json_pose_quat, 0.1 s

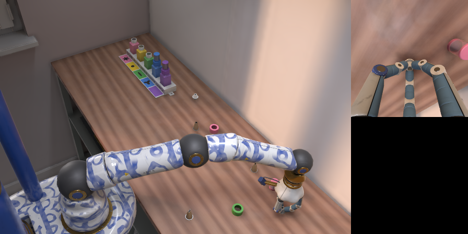R 650 -280 28, 2 1 -100, 99 16 2, 9, tips 0 -12 146, 11 7 146, -11 7 146. Base. Camera -38 -673 1110, 39 62 -69, 85 -53 1
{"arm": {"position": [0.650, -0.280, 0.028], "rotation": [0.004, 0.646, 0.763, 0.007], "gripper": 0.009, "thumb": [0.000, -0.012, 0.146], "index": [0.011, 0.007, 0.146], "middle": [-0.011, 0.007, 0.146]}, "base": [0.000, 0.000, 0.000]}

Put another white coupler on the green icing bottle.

{"arm": {"position": [0.649, -0.271, 0.042], "gripper": 0.000, "thumb": [0.000, 0.000, 0.140], "index": [-0.004, -0.002, 0.137], "middle": [0.004, -0.002, 0.137]}}
